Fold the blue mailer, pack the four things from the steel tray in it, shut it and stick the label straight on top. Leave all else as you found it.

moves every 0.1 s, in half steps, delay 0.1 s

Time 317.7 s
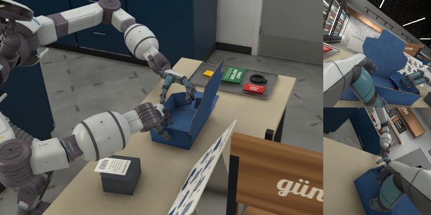C535 R490759582543588523492479597051t522520653i530591655m506591655e376716488 L500757632487542410406524525099t521503653i530383654m506383655e416708772

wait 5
L500500502
hold
hold
hold
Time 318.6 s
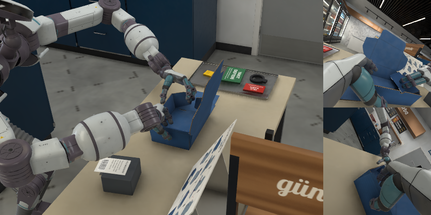C535 R490759582543588523492479597052t522520653i530591655m506591655e376716488 L500757632487542410406524525098t521501653i530383654m506383654e416708772

L498488500t500502500i500497500m500498500
L496478500t500506500i500494500m500494500
L496470500t500509500i500492500m500491500
L496474500t500510499i500491499m500489500
L498472502t500510497i500490497m500489498
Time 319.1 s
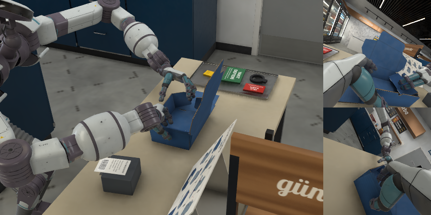C535 R490759582543588523492479597052t522520653i530591655m506591655e376716488 L500753632487542410406524525110t521507653i530377654m506377655e415706773

L500474502t500510495i500490495m500489496
L508484498498506502500t500511494i500489494m500489494
L514496496496510504500t500512493i500489493m500489493
L522502494496512504500t497512493i500488492m500489492
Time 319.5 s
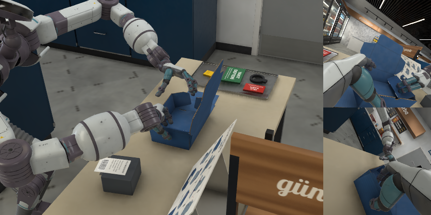C535 R490759582543588523491479597052t522519653i530591655m506591655e376716488 L500748632486542410406524526119t521521648i530364650m506363651e416701773

L522506496496512504500t496510494i500489492m500490492
L520504496496514504500t500506496i500493495
L520504496496514504500
L520502494498512504500
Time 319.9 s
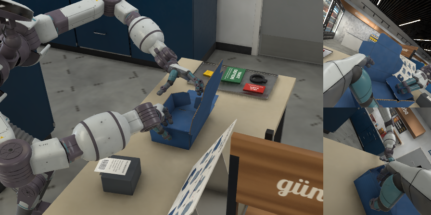C535 R490759582543588523491479597052t522519653i530591655m506591655e376716488 L503749631477538411408522533119t519533641i530351641m505351641e421694766

L520504494498512504500t501501499
L518504496496512504500e522500470
L516506498496510504500e518512478
L510510498498506504500
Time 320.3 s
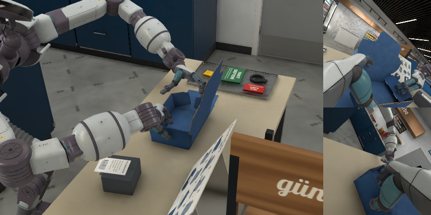C535 R490759582543588523491479597052t522520653i530591655m506591655e376716488 L507749631468536412411521541119t521534640i530350640m505350641e426691758

L504512500
L500508500
L496512502
L498514500
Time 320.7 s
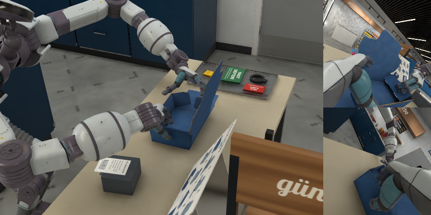C535 R490759582543588523491479597052t522520653i530591655m506591655e376716488 L508751630465535413412519543119t521534640i530350640m505350641e428693757

L500516500
L500516500
L500516500
L500516500
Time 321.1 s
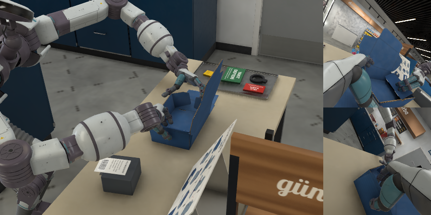C535 R490759582543588523491478597052t522520653i530591655m506591655e376716488 L508754630465535413412519543119t521534640i530350640m505350641e428695757

L500514500
L500512500m499500501
hold
Lm497501501
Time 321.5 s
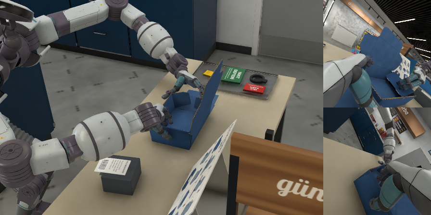C535 R490759582543587523491479597052t522519653i530591655m506591655e376716488 L508756630465535413412520543119t521534640i530350640m508349640e428697757

Lm496502501
hold
Lt500497502i500504503m497505503
L502508500500498504500t500493504i500507506m498508506
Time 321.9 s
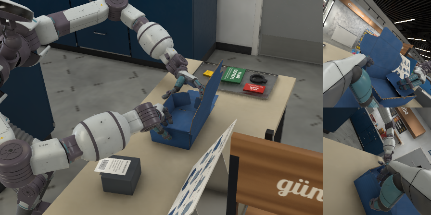C535 R490759582543587523491478597052t522519653i530591655m506591655e376716488 L508756631466535413412521543119t521535639i530350640m508349641e428697757

L504510500500494504500t500490506i500510508m498511508
L504510500500494506500t500491506i500511508m498513509
L502510500500496506500i500512507m496515509
L502508500502496506500t501496502i500512506m496515507
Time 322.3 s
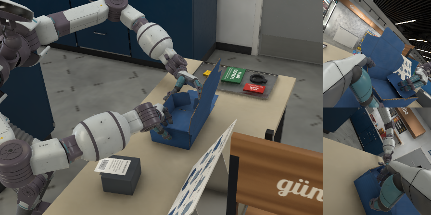C535 R490759582543587523491478597052t522519653i530591655m506591655e377716488 L508756630468534412411522540119t521526645i530360648m510356647e428698758

L500508500502496508500t501497501i500512504m495515504
L500508502502496508500t500495502i500511502m495515502
L500508500500496508500t500493504m495512502
L500510500500496508500t500491504i500503500
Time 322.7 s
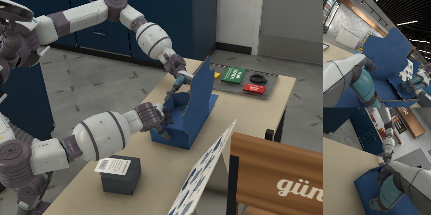C535 R490759582543587523491478597052t522519653i530591655m506591655e376716488 L509756631470534411410521538119t522520648i530376655m510370653e427699759

L498510500t500496502m496503501
L498510500502496506500t501488502i500510502m496508501
Lt501475503i500520502m496513501
L498508500502496508500t501465503i500525502m496517502
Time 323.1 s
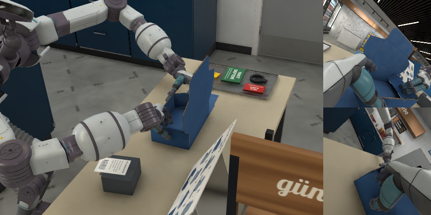C535 R490759582543587523491478597052t522519653i530591655m506591655e376716488 L509756631472533410409521536116t521513652i530381655m510372654e426700760

Lt501478502i500513501m496514502
L500508500500496508500t501479503i500510498m496519500
Lt503484500i500510497m496523499
L502510498t503491499i500504497m496518499
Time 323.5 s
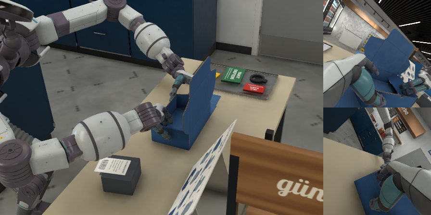C535 R490759582543587523491479597052t522519653i530591655m506591655e376716488 L508755631474533409408520534081t519494654i530404657m510382655e426700761

Lt501502498i500498499
L500500498500498502500t500507498i500485500m500495500
L500500500t500510499i500483501m500491501
Lt500512499i500484500m500489501
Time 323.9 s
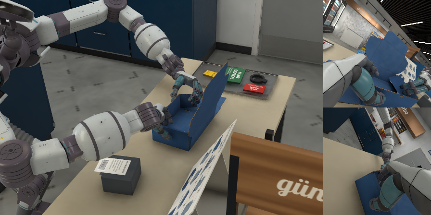C535 R490759582543587523492478597052t522519653i530592655m506591655e376716488 L509756631474532409407518533065t521488653i530404654m506399654e426700761

Lt500515499i500488500m500489500
Lt500512500i500489500m500489500
R500500500500500500500 Li500491500m500488499
Lt500502501m500493500
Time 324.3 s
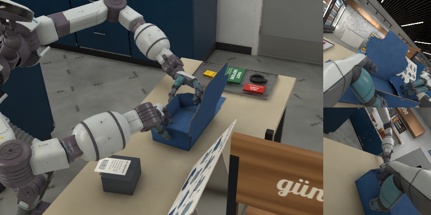C535 R490759582543587523492478597052t522519653i530592655m506591655e376716488 L509757631474532409407518533098t521503652i530385655m506385654e426701761

Lm500498500
Lt500499500i500499500
Lt500499500
hold
hold
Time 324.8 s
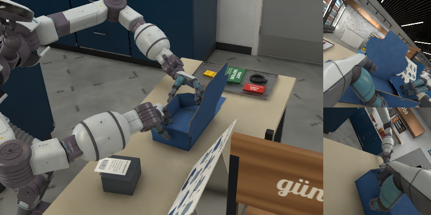C535 R490759582543587523492478597052t522519653i530592655m506591655e376716488 L509757631474532409407518533105t521505653i530379655m506379654e426701761

hold
L502478506
L508460512502502500500
L538460518510506502500
L572478522518512504500e536440440
L598492523524518504500e550458416
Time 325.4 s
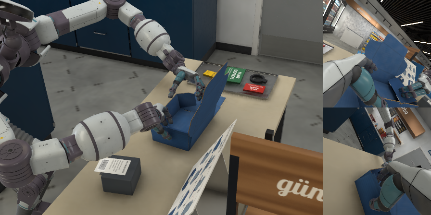C535 R490759582543587523492478597052t522519653i530592655m506591655e376716488 L511751633473534410408516534105t521505653i530379655m506379654e426694760

L600504523526518506500e550486414
L568504516518512504500
hold
Lm499499500
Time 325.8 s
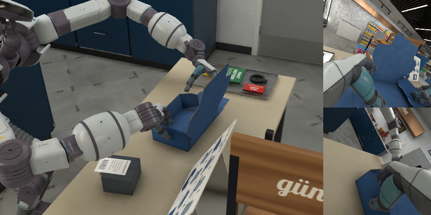C535 R490759582543587523492478597052t523519653i530592655m506591655e376716488 L529750638462546420412508547105t521505653i530379655m506380654e435689744

hold
hold
hold
Lt497515496i501488497m500483498
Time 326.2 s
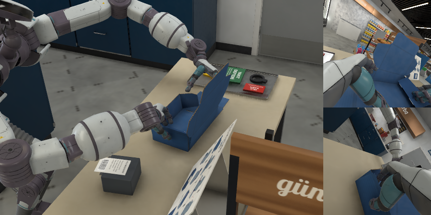C535 R490759582543587523492478597052t523519653i530592655m506591655e376716488 L529751638462546420412507547105t521505653i530379655m506379654e435689744

Lt497521494i503480494m500479497
Lt497522492i504480493m501479496
Lt498517493i504484493m502480494
Lt499514492i503486492m502480492
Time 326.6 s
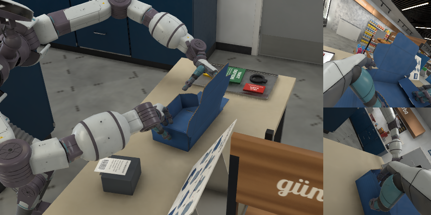C535 R490759582543587523492478597052t523519653i530592655m506591655e376716488 L529751638462546420412507547119t518525647i533359648m506358651e435689744

Lt499512493i502487492m501480491
Li501487491m499485493
Li501487490m499492497
Li501487489m499495499
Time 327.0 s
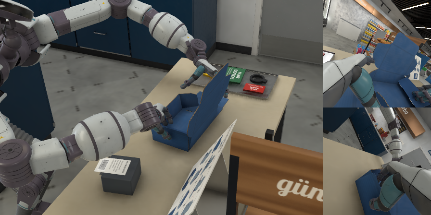C535 R490759582543587523492478597052t522519653i530592655m506591655e376716488 L529751638462546420412507547119t517537640i535343638m507334642e435689744

Li501486487m499496499
Li502486486m499495498
Li502488487m500495498
Li501494493m500495498
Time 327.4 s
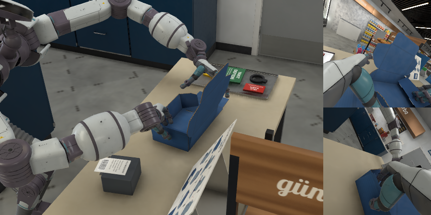C535 R490759582543587523492478597052t522519653i530592655m506591655e376716488 L529751638462546420412507547119t517538640i537325622m506328640e435689744

L502516498498502502500i500499499
L504542498494506506500
L500562492490510510500
L496562482490510510500i500501501
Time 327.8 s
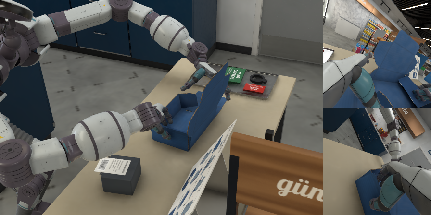C535 R490759582543587523492478597052t522519653i530592655m506591655e376716488 L529756637458544420413506549119t517538640i538322619m506324638e436692742

L488546474494506506500
L480528468
L476514468
L480508472
